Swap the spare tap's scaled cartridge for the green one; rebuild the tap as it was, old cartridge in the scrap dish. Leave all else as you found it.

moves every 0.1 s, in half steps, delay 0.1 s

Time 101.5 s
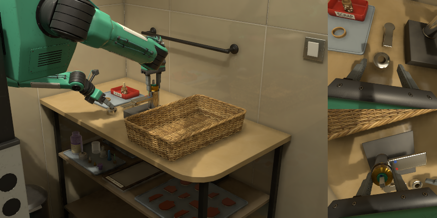C522 R490660715499600500411499454046e489595621 L434682720552570548568500427076e313633685

R500498488499604498500
R498498489499604498500
R498498489499604498500
R495498489499604498500
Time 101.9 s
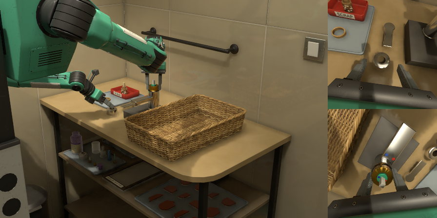C522 R491660715499600500405499531046e487598621 L434682719552570548568500427076e313633685

R495498489499604498500e489508505
R494498490499604498500e487506506
R494498490497604499500e483508506
R492498491498604501500e481512507
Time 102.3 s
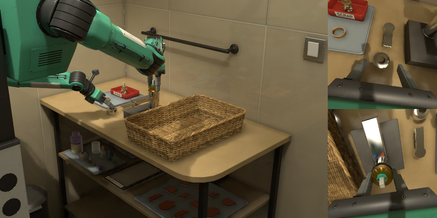C522 R491660715500600501446499584046e486600620 L434682719552570548568500427076e313632685

R493498493498604501500e481510507
R493498493498604501500e481508507
R491498494498604501500e481508507
R492498495498604501500e479506508
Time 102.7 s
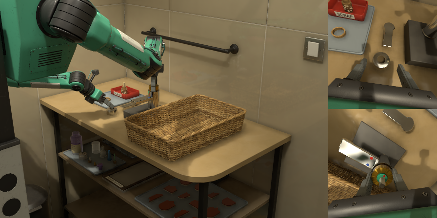C522 R491660714500600501522499598046e483603620 L434682719552570548568500427076e313633685

R492498495500604500500
R493496497500604500500
R493496497500598500500
R494496499500560500500
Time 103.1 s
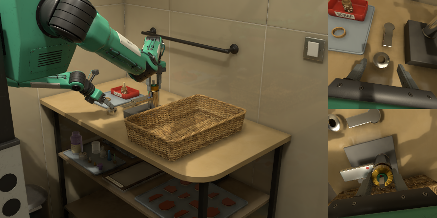C522 R491660714500600500584500554046e480606621 L434682719552570548568500427076e313633685

R494496499500520500500
hold
hold
R494496499500500500511
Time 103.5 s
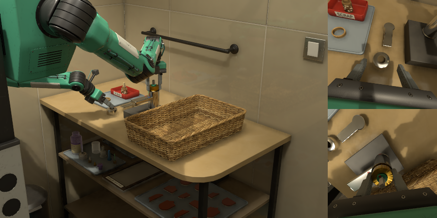C522 R491660714500600500596500529046e478607621 L434682719552570548568500427076e313633685

hold
hold
hold
R502498496500492500500
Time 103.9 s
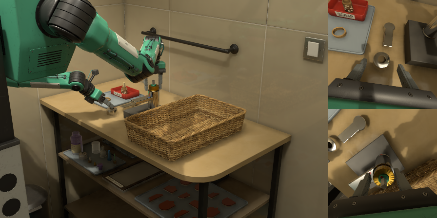C522 R490660714500600500596500529057e477606621 L434682719552570548568500427076e313633685

R501498497501456502500
R501498497501418502500e517484501
R500498496500400500500
R500498496500396500500
